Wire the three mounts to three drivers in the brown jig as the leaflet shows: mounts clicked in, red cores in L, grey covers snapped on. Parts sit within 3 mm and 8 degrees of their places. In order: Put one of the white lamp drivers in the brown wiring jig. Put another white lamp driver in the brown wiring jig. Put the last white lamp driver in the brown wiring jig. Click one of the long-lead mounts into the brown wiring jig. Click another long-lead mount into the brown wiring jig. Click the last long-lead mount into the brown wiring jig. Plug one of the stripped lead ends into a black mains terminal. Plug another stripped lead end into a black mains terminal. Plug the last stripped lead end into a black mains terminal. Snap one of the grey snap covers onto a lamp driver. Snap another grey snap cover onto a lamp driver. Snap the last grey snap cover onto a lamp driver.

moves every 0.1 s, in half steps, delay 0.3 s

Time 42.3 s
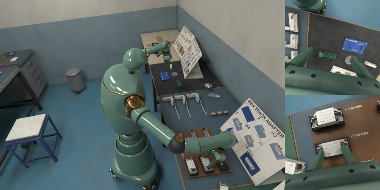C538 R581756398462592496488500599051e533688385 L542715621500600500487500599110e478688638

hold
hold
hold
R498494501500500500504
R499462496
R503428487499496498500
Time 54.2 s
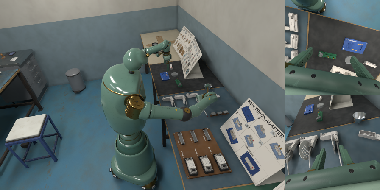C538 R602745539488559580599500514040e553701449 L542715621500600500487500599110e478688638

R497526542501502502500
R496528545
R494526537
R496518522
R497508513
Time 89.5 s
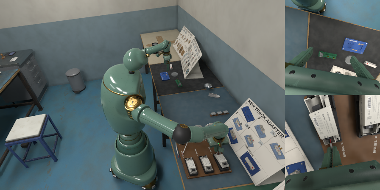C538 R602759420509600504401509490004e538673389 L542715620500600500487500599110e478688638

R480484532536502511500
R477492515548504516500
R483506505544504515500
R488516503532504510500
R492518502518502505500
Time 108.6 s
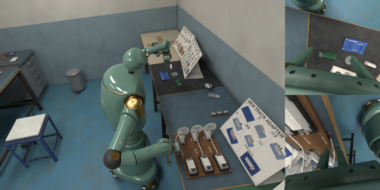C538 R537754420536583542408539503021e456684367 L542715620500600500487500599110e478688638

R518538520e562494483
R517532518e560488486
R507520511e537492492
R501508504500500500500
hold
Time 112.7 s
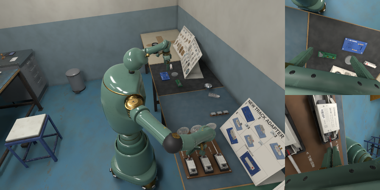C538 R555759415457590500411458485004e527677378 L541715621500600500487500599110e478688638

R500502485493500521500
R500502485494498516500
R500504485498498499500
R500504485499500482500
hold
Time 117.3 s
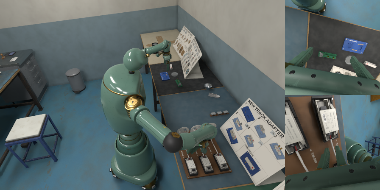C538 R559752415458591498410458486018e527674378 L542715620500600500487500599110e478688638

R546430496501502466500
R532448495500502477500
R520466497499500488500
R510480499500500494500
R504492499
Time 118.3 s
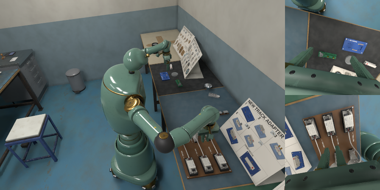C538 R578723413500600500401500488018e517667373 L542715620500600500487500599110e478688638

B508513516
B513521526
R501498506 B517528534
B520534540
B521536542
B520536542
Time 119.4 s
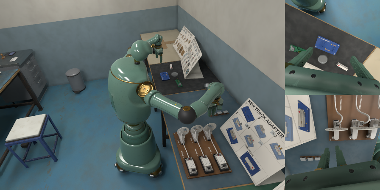C538 R602723467500600500405500468018e551667416 L525715663500600500467500594110e459688667

hold
hold
hold
hold
hold
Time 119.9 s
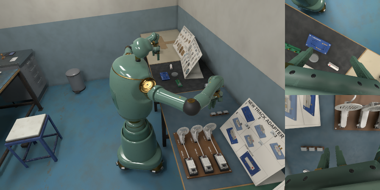C538 R606723480500600500407500464018e557667427 L519715672500600500463500593110e453688673

hold
hold
hold
R524518516500504500522
R553540533500508500500
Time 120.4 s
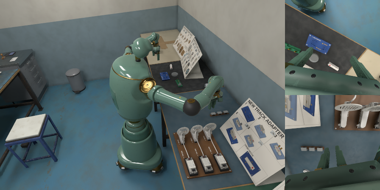C538 R606723480500600500407500464018e557667427 L519715672500600500463500593110e453688673

R575558549500512500500
R589568559500516500500
R595572560500520498500
R593572558500520498500
R585566555500518496500
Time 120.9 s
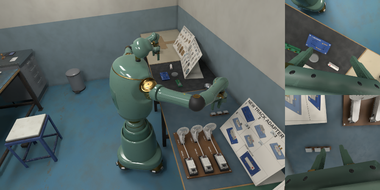C538 R619733488499600500404499471040e566668436 L519715672500600500463500593110e453688673

R573560549500514496500
R557550539502510496500
R542540527502506498500
R524528514
R510518508
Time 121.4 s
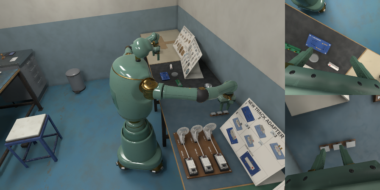C538 R641751503499600500401499486040e580678465 L519715672500600500463500593110e453688673

R504508502
hold
hold
R508508500498500498500
R514518502
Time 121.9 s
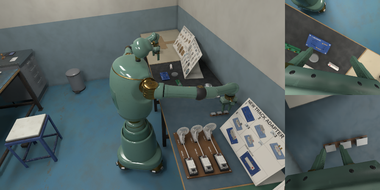C538 R646757506499600500401499488040e582685478 L519715672500600500463500593110e453688673

R508524502500500498500
R502524500
R500518498
R500510500
hold
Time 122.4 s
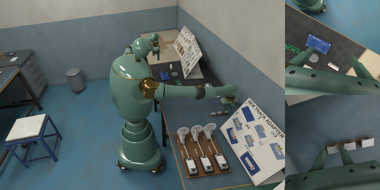C538 R648761506500600499401500488040e581687483 L520715673500600500463500593110e453688673

hold
R498498498500500500480
hold
R500500500
hold
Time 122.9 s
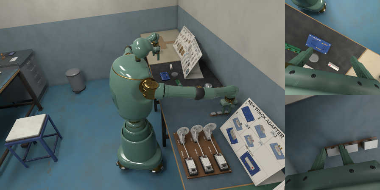C538 R648764506501600499401501488039e581689484 L519715672500600500463500593110e453688673

hold
hold
R498460500
R492422500
R472402494
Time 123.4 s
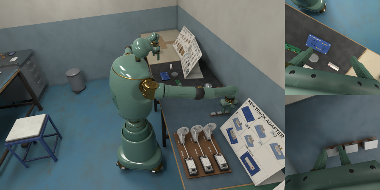C538 R648764506501600499401500488033e581689484 L519715672500600500463500593110e453688673

R448398491
R418422485500492502500
R394456478500482502500
R393470460500460502500
R409470440500436502500e450472403
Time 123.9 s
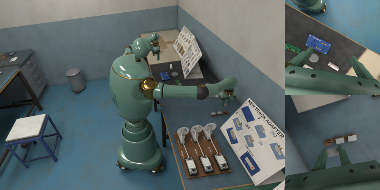C538 R640742505502600499401502487033e581676468 L519715672500600500463500593110e453688673

R429468425500424502500
R445468421500422500500
R455468419500422500500
R463468421500420500500
R469472421500420500500
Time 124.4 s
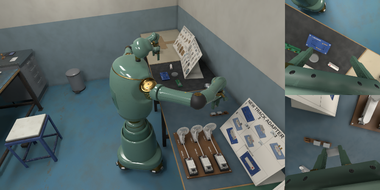C538 R616733491503600501420503440033e568667439 L519715672500600500463500593110e453688673

R473476420500422502500
R475480420500422502500
R479482418502420500500
R483486416502420500500
R487492416500420502500
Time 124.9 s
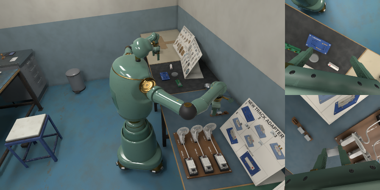C538 R607725469502600504483504402033e552669422 L519715672500600500463500593110e453688673

R491502414500422502500
R493510414500422502500
R495520412500420502500
R497530412500420502500
R499542416500422502500
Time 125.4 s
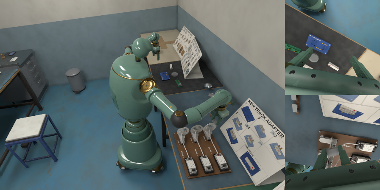C538 R603723446497600506555507417033e540675414 L519715672500600500463500593110e453688673

R501552416498422502500
R501560422498428502500
R501564430498434502500
R501564450498448502500
R502560472498466500500
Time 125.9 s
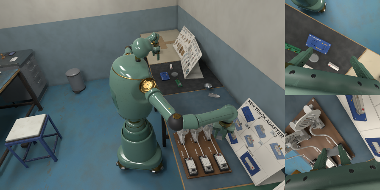C538 R603735423491600502597509478033e536677412 L519715672500600500463500593110e453688673

R502544486500482500500
R500526494
R500512498500500498500
hold
hold
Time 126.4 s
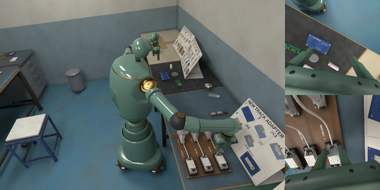C538 R603750413489599499599511513033e539678413 L519715672500600500463500593110e453688673

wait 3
R500500502
hold
hold
R498506496
R496512492500498502500
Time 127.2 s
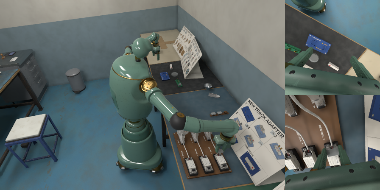C538 R603751413490600499599510513033e539678413 L519715672500600500463500593110e453688673

R498516492
R498516496
R496508498
R494502498500500498500
R494500498502500494500
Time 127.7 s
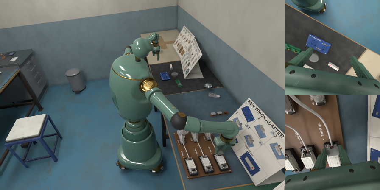C538 R603754412489599498598511513033e540678414 L519715672500600500463500593110e453688673

R496502500502500490500
R498502500502500488500
R498502500502500488500
R500506500
R500508500
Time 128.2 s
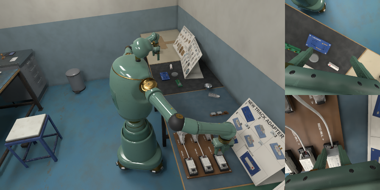C538 R602755412495600499599505514033e536678412 L519715672500600500463500593110e453688673

R500514500
R500516500
R498516500
R498514500502500500500
R498506500
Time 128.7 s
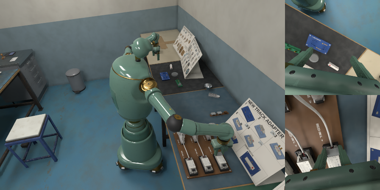C538 R602756412500600499599501513033e534679411 L519715673500600500463500593110e453688673

R498500500
R498498500
hold
hold
R498498500500500500511
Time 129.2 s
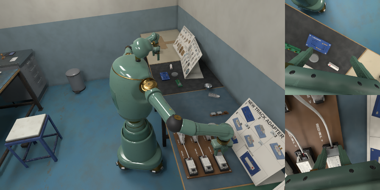C538 R602757412500600500599500513033e534679411 L520715672500600500463500593110e453688673

hold
hold
hold
R500480500
R500448502
R498420516500516500496
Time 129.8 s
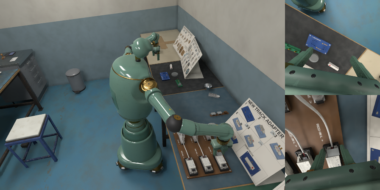C538 R602756412500600500599500513044e533679411 L519715672500600500463500593110e453688673

R499408540500544500500
R501412558500566502500
R501426572500574502500
R501440578500576500500
R501450580500576500500
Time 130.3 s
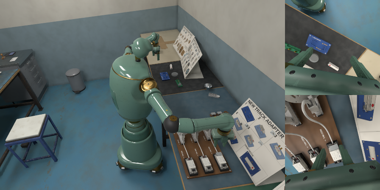C538 R602739418501600500600500491040e530678410 L519715672500600500463500593110e453688673

R503460582502576500500
R503472580502576500500
R503482580502574502500
R503490580500574500500
R507498580500576500500
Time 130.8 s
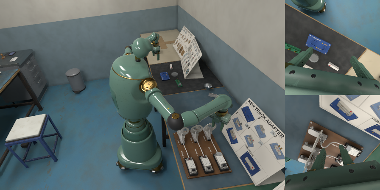C538 R603724439501600500568499427040e535676412 L519715672500600500463500593110e453688673

R509504580502576500500e542482525 Le500502500
R513510578502576500500
R517514576502576500500
R521520576502574500500
R525522576500574498500
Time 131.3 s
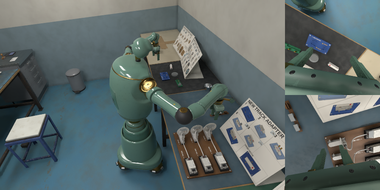C538 R605723462500600500502500400040e546673417 L519715672500600500463500593110e453688673

R527524576500576498500
R529528578502576500500
R533530577502576500500e551510559
R539532579502576498500e549510565
R553534575502574498500
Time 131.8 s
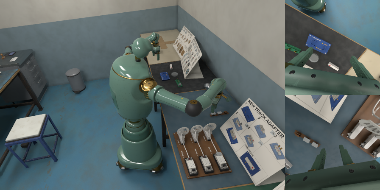C538 R612730483500600499435499424040e561671429 L519715672500600500463500593110e453688673

R573536565500572498500
R575548545500554498500
R560568521502524498500
R542574505
R524566498500500498500
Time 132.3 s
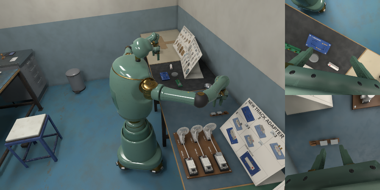C538 R627740503499600499402499483040e575675450 L519715672500600500463500593110e453688673

R512548498
R504528498
R502512496
hold
R500500498
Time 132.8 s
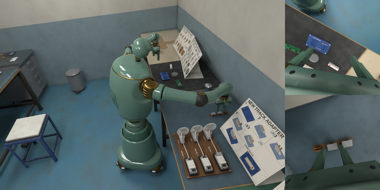C538 R635756505499600499401499488040e579685462 L519715672500600500463500593110e453688673

hold
hold
R500518500
R500534500
R498530500
R500516500
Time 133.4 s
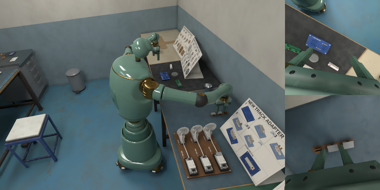C538 R635758505500600500401500488040e579686462 L519715672500600500463500593110e453688673

R500506500
hold
hold
R498498498500500500480
hold
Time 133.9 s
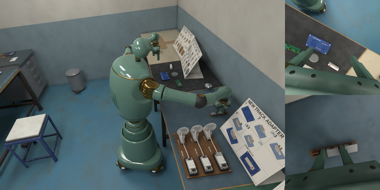C538 R635764505500600500401500488040e579689464 L519715672500600500463500593110e453688673

hold
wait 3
R498464500
R494424500
R478398496
R458390491500496500500
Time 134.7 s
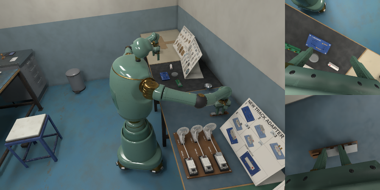C538 R635763505500600499401500488033e579689464 L519715672500600500463500593110e453688673

R434412471500478500500
R415442449500458502500
R423458427500440502500
R441462415500428500500
R455464415500424500500
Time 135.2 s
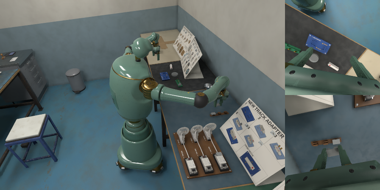C538 R624738500502600500403502477033e575676450 L519715673500600500463500593110e453688673

R461468417500424500500
R463472419500424500500
R465476419502422500500
R467478421502422500500
R467482421500424500500
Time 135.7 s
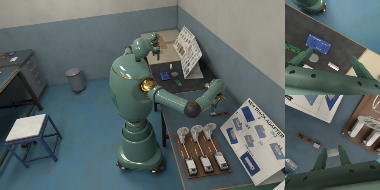C538 R610728478502600502440503420033e559672428 L519715672500600500463500593110e453688673

R465488423500424500500
R465492423502422502500
R465496421502422502500
R465502421502424502500
R465510421500424502500
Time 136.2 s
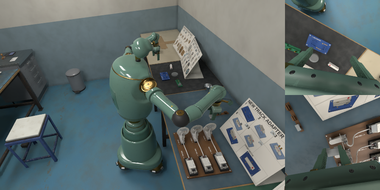C538 R600723457500600505509505401033e542674415 L519715672500600500463500593110e453688673

R465518419500422502500e452516483
R465526421500424502500e454514485
R465536421500424502500e456510487
R465546421500422504500e460504491
R465554423500424504500e464502493
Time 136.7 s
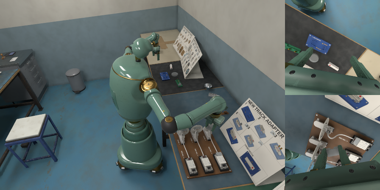C538 R591726435495600506574508433033e527678409 L519715672500600500463500593110e453688673

R471560430500432502500e468504495
R475562440500442502500
R483558460498458500500
R492552480498474500500
R496536492500486500500
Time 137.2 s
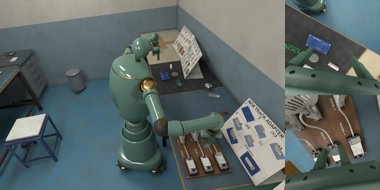C538 R582740414489599501599511496033e516680406 L519715672500600500463500593110e453688673

R498520498
R498508500
hold
hold
R502506500500502500500
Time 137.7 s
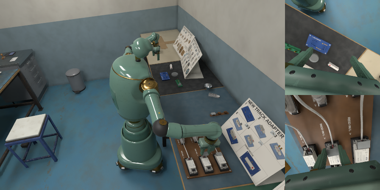C538 R580751410489599499598511514033e515680406 L519715672500600500463500593110e453688673

R504514498498504500500
R504518498
R500516498
R496508498
R494502498500500498500
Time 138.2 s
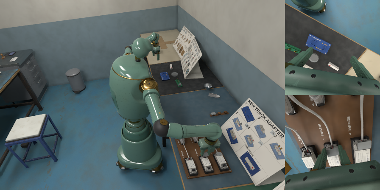C538 R580753410489599498599511512033e516680406 L519715672500600500463500593110e453688673

R494500500502500494500
R498500500502500488500
R500502500502500486500e470516497
R500504500502500488500
R500506500502500492500
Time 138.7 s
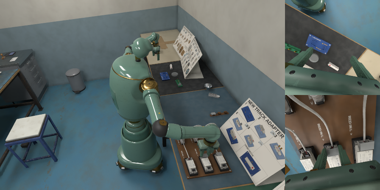C538 R580755409492600499599508512033e515681406 L519715672500600500463500593110e453688673

R500508500
R500512500
R500516500
R500518500
R500516500
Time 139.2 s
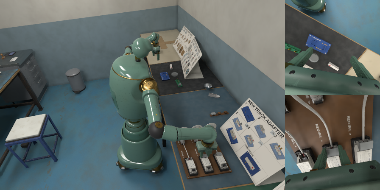C538 R580756409500600500599500512033e510683406 L519715672500600500463500593110e453688673

R500508500
R500502500
R500500502
hold
hold
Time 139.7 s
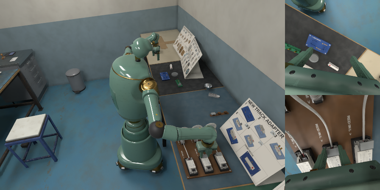C538 R580757409499600500599501512033e510683406 L519715672500600500463500593110e453688673

R500500502500498500511
hold
R500494500
R500466500
R502434504500506500496e488492498
R508414526500530500500e498492500
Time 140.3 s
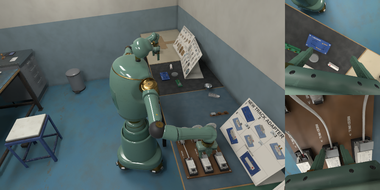C538 R580757410499600500599501512044e510683406 L519715672500600500463500593110e453688673

R519408548500554500500e520492502
R527420566500568500500e536494503
R531436573502574500500e548496505
R531448575502574500500e552494507
R529456576502574500500e556492509
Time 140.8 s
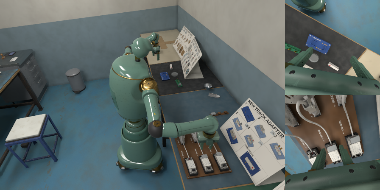C538 R582739415500600500600500491040e510681406 L519715672500600500463500593110e453688673

R529466578502574500500e556490515
R529474578500574500500e558488517
R529482576500574500500
R527490576502574500500
R527498578502574500500
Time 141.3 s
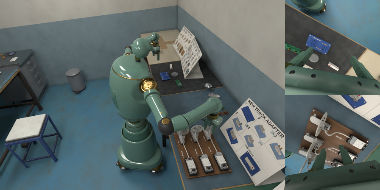C538 R591725436500600500569500428040e524679408 L519715672500600500463500593110e453688673

R527504578502574500500
R527508576500574498500
R527512574500574498500
R529516576502574500500e559484539
R529520576502574500500e557484543
